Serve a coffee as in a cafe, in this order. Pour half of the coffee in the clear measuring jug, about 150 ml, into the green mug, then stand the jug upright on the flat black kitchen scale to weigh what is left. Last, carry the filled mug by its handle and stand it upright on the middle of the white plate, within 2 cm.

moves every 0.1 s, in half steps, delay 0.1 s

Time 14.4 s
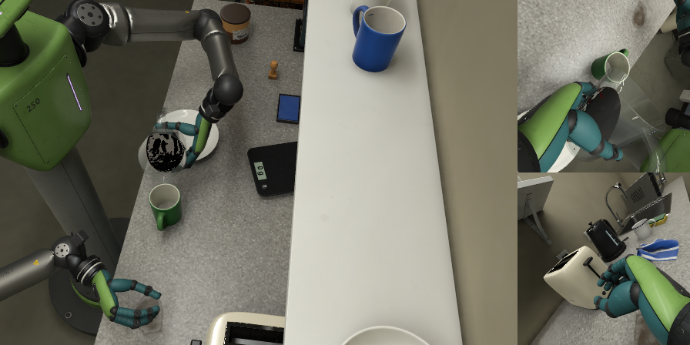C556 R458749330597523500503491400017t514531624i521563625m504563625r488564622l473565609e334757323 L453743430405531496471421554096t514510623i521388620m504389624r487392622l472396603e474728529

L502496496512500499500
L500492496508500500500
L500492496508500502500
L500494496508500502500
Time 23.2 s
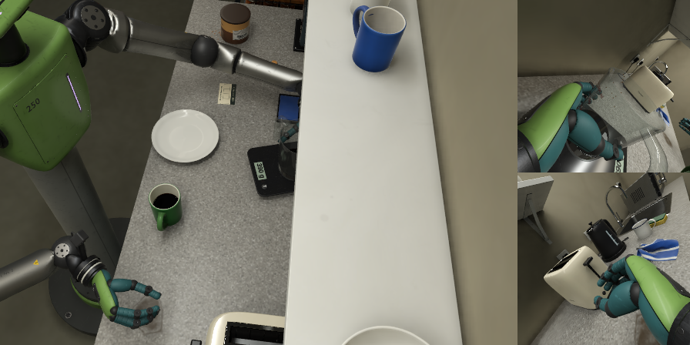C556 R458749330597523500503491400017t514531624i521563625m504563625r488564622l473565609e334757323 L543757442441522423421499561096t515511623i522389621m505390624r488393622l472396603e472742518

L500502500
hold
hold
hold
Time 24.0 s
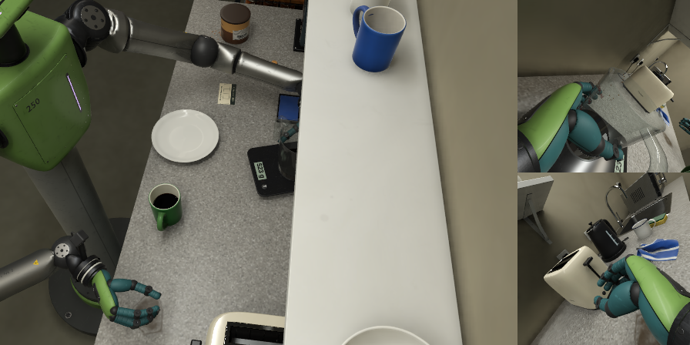C556 R458749330597523500503491400017t514531624i521563625m504563625r488564622l473565609e334757323 L542757442441522423421500561096t515511623i522389621m505390624r488393622l472396603e472742518

hold
hold
hold
Lt499488502i499512504m500511502r500506502
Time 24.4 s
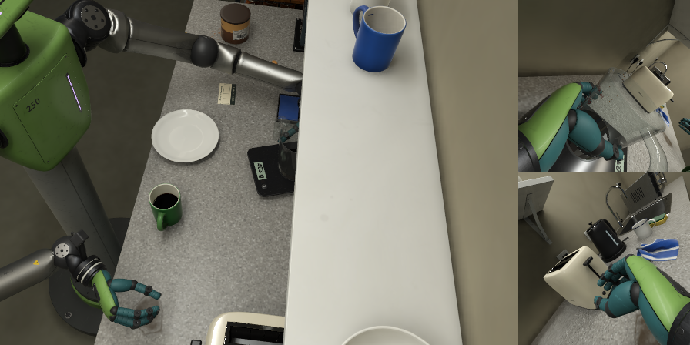C556 R458749330597523500503491400017t514531624i521563625m504563625r488564622l473565609e334757323 L542757442441522423421500561096t515511623i522389621m505390624r488393622l472396603e472742518

Lt500497501i500503501m500503501r500501500
Lt500501500i500499500m500499500r500499500
Lt500501500i500499499m500499499r500499499l500499499
Lt500501500i500498498m500498498r500498499l500498498
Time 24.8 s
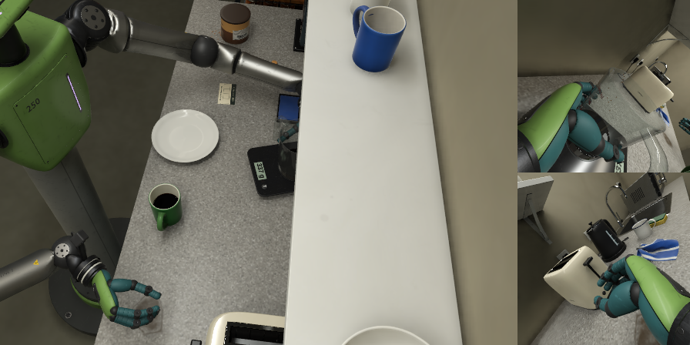C556 R458749330597523500503491400017t514531624i521563625m504563625r488564622l473565609e334757323 L542757442441522423421500561096t515514622i522387620m505388624r488391621l472396603e472742518

Li500498498m500498498r500497498l500496498
Lt500504498i500493495m500494496r500494496l500494496
Lt500513493i500488491m500491493r500491494l500490493
Lt501516489i500487490m499492493r500489492l499488491
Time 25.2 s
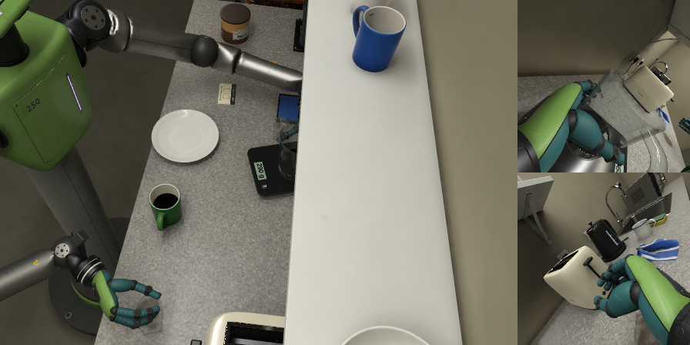C556 R458749330597523500503491400017t514531624i521563625m504563625r488564622l473565609e334757323 L542757442441522423421500561096t515517621i522383616m505384621r488387618l472393600e472742518

Lt503510493i499492494r500493495
Lt499502497i499498499m499499499
Lt499498501i500503503
Li500504504l500498498
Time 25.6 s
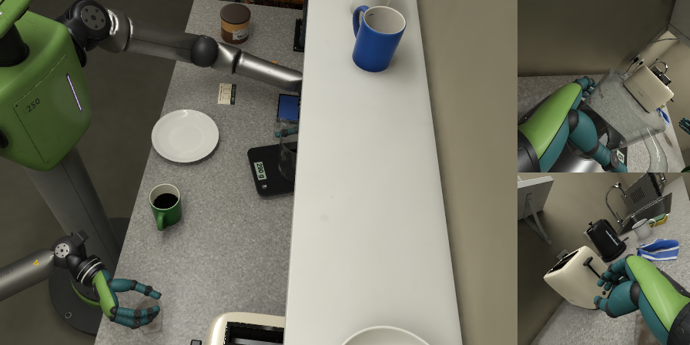C556 R458749330597523500503491400017t514531624i521563625m504563625r488564622l473565609e334757323 L542757442441522423421500561096t516529613i521373609m504378615r488378612l472384593e472742518

Li500505504
Li500504503
hold
hold
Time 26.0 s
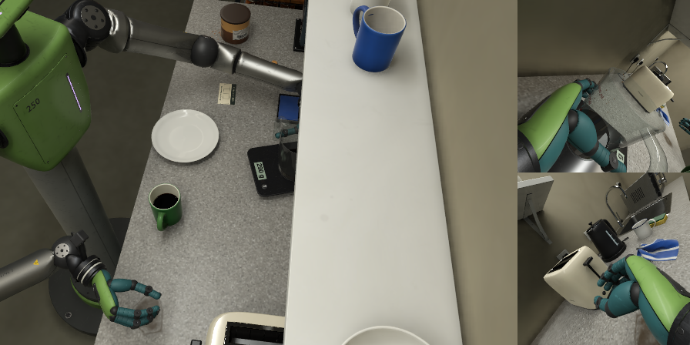C556 R458749330597523500503491400017t514531624i521563625m504563625r488564622l473565609e334757323 L542757442441522423421500561096t515528614i521378614m504378616r488378612l472383593e472742518

R496502508500500498500 L504500502500498500500
R493506520500502498500 L508500506500496500500
R486512539502504496500 L517496513502492500500
R479518555504504496500 L525492521502490500500
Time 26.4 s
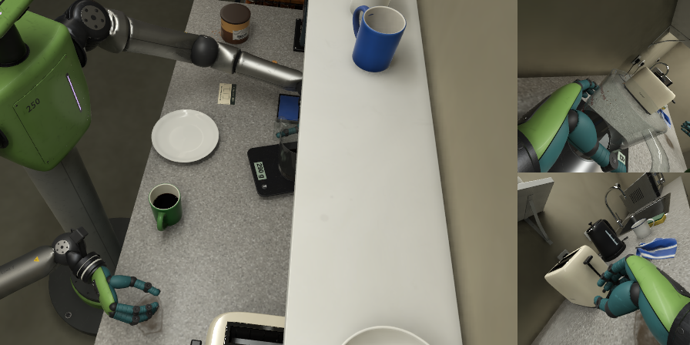C556 R457750333598522499502491400017t514531624i521563625m504563625r488564622l473565609e333758325 L544757443442523422419499559096t515528614i521379614m504378616r488378612l472383593e472742518

R472522572506506494500e493544554 L531486528500486500500
R468526586506506492500e489550569 L538484534500482500500
R465528596506506492500e486552581 L544480544500478500500
R465528598506506492500e484546587 L545476552500476500500
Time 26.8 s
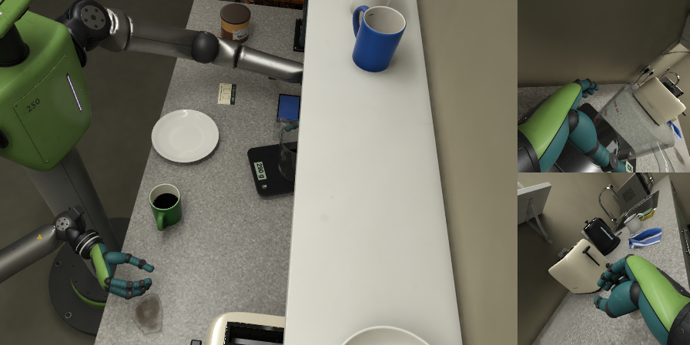C556 R450755349598517496497495400017t514531624i521563625m504563625r488564622l473565609e331768337 L552754449452523415413499549096t515528614i521379614m504378616r488378612l472383593e472740520

R469528596506506492500e486540585 L539470562500476500500
R473526590504506492500e490532579 L528466571500482500500
R480522583504504494500e496524570 L514464571500488500500
R488520577504502496500 L505466566
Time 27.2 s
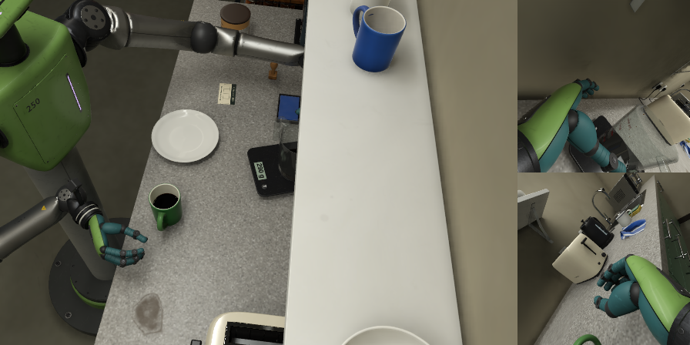C556 R443760370599512491491499400017t514531624i521563625m504563625r488564622l473565609e328777356 L560747463465523409406499535096t515528614i521379614m504378616r488378612l472383593e470737527

R497514558 L498476546
R502510542 L497484528
R501508528500500500500 L499492514
R501504518
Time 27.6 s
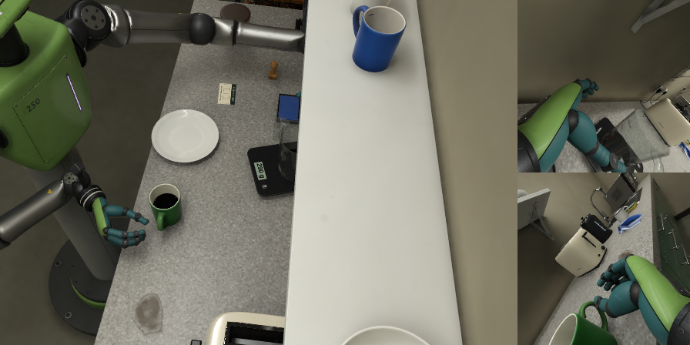C556 R442763382599511491491500400017t514531624i521563625m504563625r488564622l473565609e329781368 L559742472467523408406499534096t515528614i521379614m504378616r488378612l472383593e469734532

R502502508
hold
hold
hold
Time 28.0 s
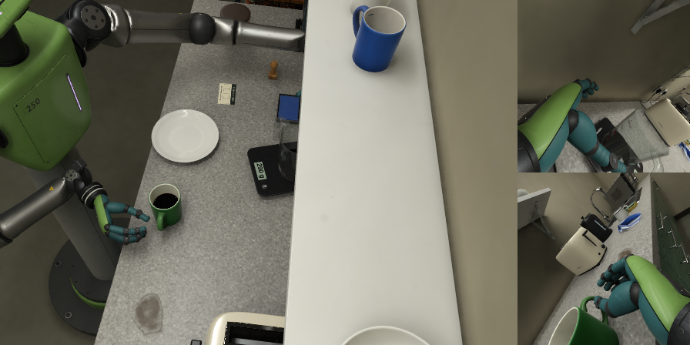C556 R442763384599511491491500400017t514531624i521563625m504563625r488564622l473565609e329781370 L559742473467523409406499534096t515528614i521379614m504378616r488378612l472383593e469734533

R504502500
R508506500
R514512501
R520514501
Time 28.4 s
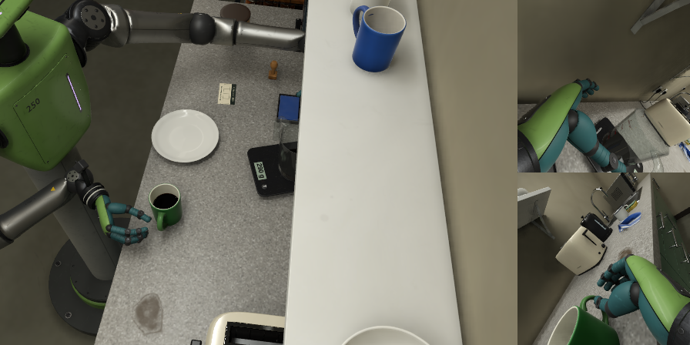C556 R443764384599511491491500400017t514531624i521563625m504563625r488564622l473565609e330781370 L559742472467523409406499534096t515528614i521379614m504378616r488378612l472383593e469734533

R524512499
R524508499
R520502499
R520500499e522504499
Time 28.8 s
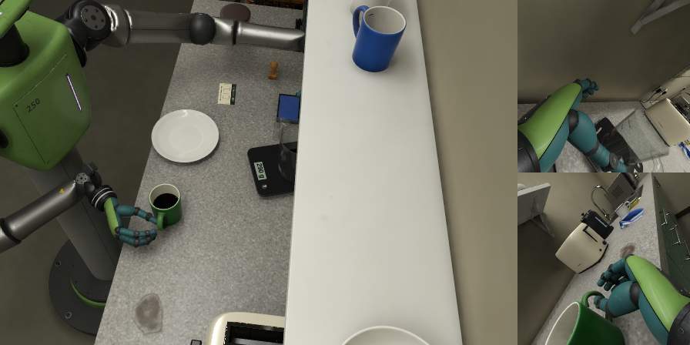C556 R449766384599510491491500400017t514531624i521563625m504563625r488564622l473565609e334783371 L559742472467523409406499534096t515528614i521379614m504378616r488378612l472383593e469734532

R516500497
R510500497
hold
hold
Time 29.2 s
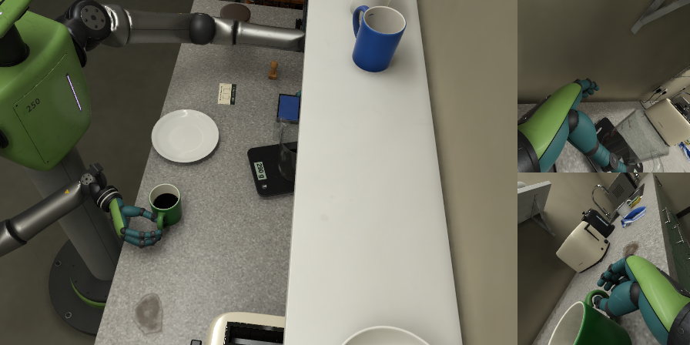C556 R451766383599511491491500400017t514531624i521563625m504563625r488564622l473565609e337783371 L559742472467523409406499534096t515528614i521379614m504378616r488378612l472383593e469734532

hold
R500498500t501505500i500495500m500495500r500494500l500495500
R500496500
Ri500494500m500495500r500494500l500495500
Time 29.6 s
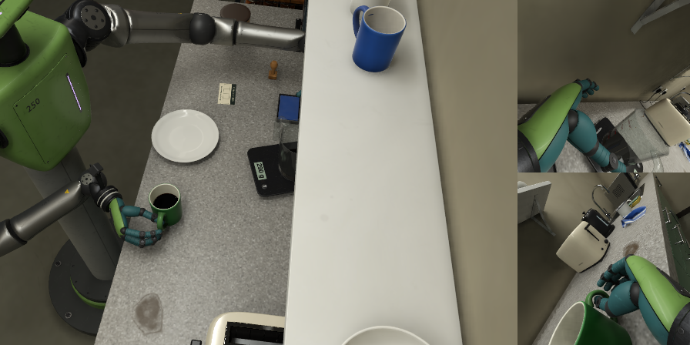C556 R451766383599511491491500400013t515532624i521561626m504561625r487561622l472563609e337783371 L559742472467523409406499534096t515528614i521379614m504378616r488378612l472383593e469734533

R500498500t500499500i500494500m500495500r500494500l500495500
Ri500494500m500495500r500494500l500495500
Ri500494500m500499500r500494500l500494500
Rt502513497i500495498m500498499l500495500
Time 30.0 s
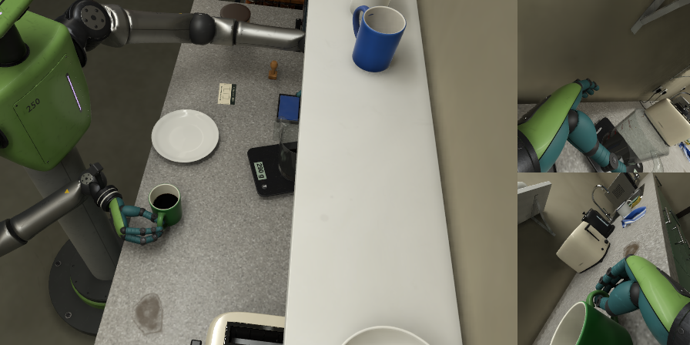C556 R451766383599511491491500400008t514532625i521554626m504556626r487553622l472556609e337784371 L559742472467523409406499534096t515528614i521379614m504378616r488378612l472383593e469734532

Rt503524491i499491495m500496497
Rt504532486i499487492m501493496
Rt504529487m501492496r501496498
Rt505527488i498485493m501491496r501494497l500499500
